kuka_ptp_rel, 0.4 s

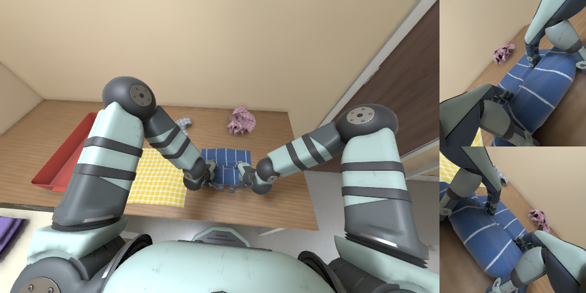R joints 107 15 43 129 38 49 0, 401 -56 18, 0 13 -99, 98 18 3, 81, tips 13 -11 103, 18 89 104, 4 90 105, -11 90 102. L joints 115 2 34 130 36 48 18, 398 59 18, 1 -13 -99, -99 11 -2, 81, tips 13 11 103, 18 -89 104, 4 -90 105, -11 -90 102. Torso joints 718. Base. Head 5 55. Camera 126 6 640, 57 5 -82, 9 -100 0

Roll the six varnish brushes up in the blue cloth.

R: PTP_REL {A1 -0.22, A2 -0.48, A3 -0.06, A4 -0.28, A5 0.54, A6 0.01, A7 0.44}
L: PTP_REL {A1 -0.54, A2 -0.13, A3 -0.22, A4 -0.38, A5 -0.23, A6 0.30, A7 -0.24}
